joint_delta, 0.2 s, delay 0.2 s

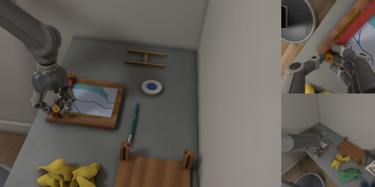R joints -31 13 -39 124 -3 54 -43, 477 -39 65, 0 0 -100, 98 21 0, 22, tips 0 -21 175, 30 17 177, 0 24 179, -30 18 177. Torso joints 630. Base. Camera 474 -864 905, 26 67 -69, 95 -30 6

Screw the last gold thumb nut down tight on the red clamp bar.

R410524399498544510943485t500503499i500500500m500493498r500500500 B500500500
